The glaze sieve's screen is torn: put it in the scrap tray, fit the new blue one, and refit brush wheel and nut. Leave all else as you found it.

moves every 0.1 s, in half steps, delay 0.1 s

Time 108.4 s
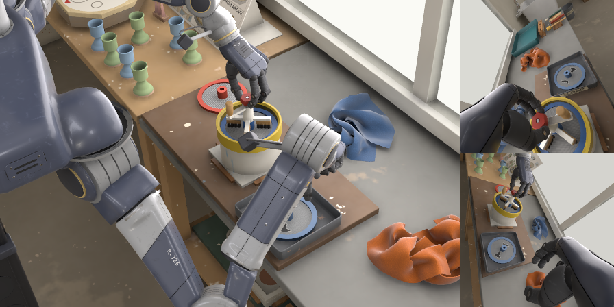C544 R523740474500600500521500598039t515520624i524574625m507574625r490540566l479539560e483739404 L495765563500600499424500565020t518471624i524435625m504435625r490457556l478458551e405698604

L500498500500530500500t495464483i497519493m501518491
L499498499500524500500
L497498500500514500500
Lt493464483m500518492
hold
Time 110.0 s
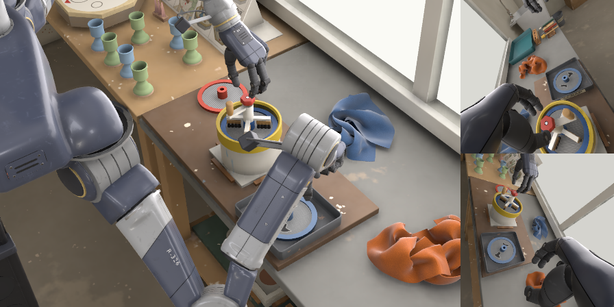C544 R524740474500600500521500598039t515520624i524574625m507574625r490540566l479539560e483739404 L494753564500600500425500566038t517479624i524426625m506427626r490458560l479460555e401689605

L443456516500470500500r500501505l500500502e434448508
L439474517500468500500r500500502
L437486519499468501500r500500502l500500502e431478502
L440488519500468500500e428500502
L441488517500466500500e429500498
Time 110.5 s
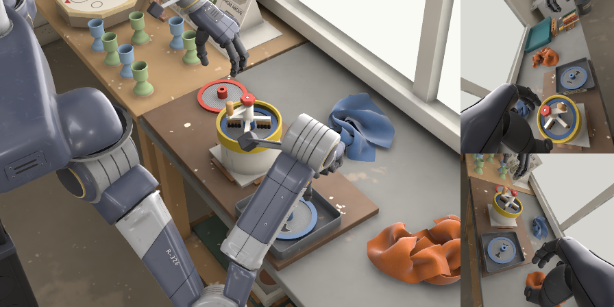C544 R523740474500600500521500598039t515520624i524574625m507574625r490540566l479539560e483739404 L479744568500600500409500542060t515491624i524416625m506416626r490459565l478460559e381680606

L439488517500466500500l501501501e432496492
L443488516500470500500e436500491
L448490515500472500500e443496489
L461492511500478500500
L472494507501486501500
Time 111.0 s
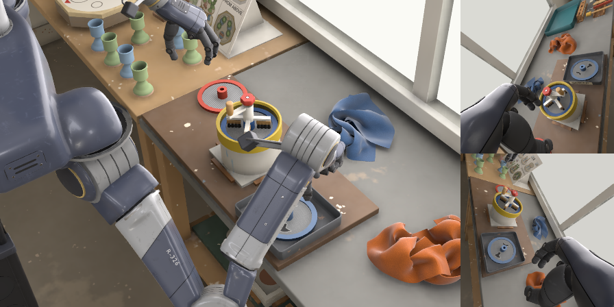C544 R523740474500600500521500598039t515520624i524574625m507574625r490540566l479539560e483739404 L464741573501600500401501513060t515491624i524416625m506416626r490460566l479461560e364678604

L486498504500492503500
L496498499499498501500
hold
hold
L497500500
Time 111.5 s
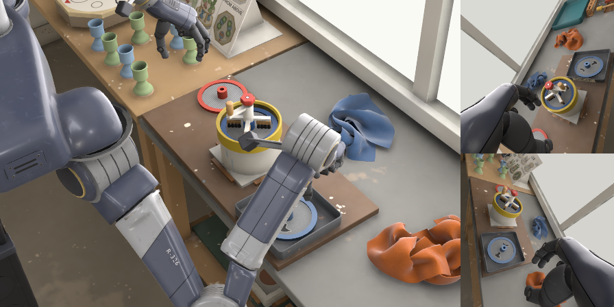C544 R524741474500600500521500598039t515520624i524574625m507574625r490540566l479539560e483739404 L462740574500600500400500509060t515491624i524416625m506416626r490460566l479461560e362677603

hold
hold
hold
hold
hold
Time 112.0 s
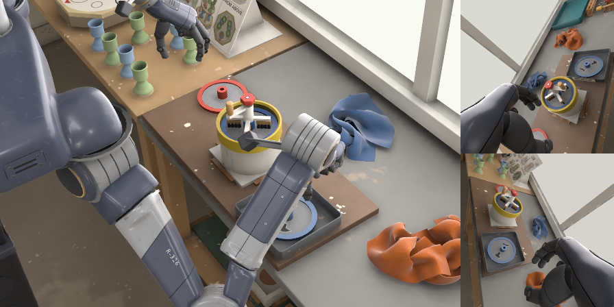C544 R523740474500600500521500598039t515520624i524574625m507574625r490540566l479539560e483739404 L461740574500600500400500509060t515491624i524416625m506416626r490460566l479461560e362677603

hold
hold
hold
hold
hold
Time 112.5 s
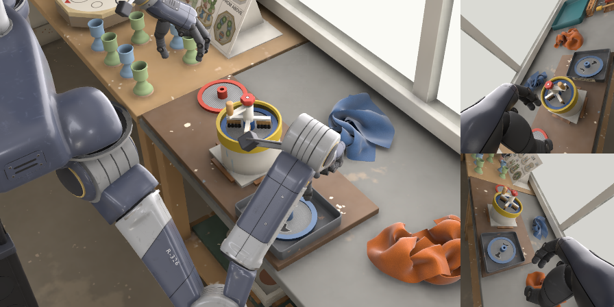C544 R523740474500600500521500598039t515520624i524574625m507574625r490540566l479539560e483739404 L461740574500600500400500509060t515491624i524416625m506416626r490460566l479461560e362677603

done
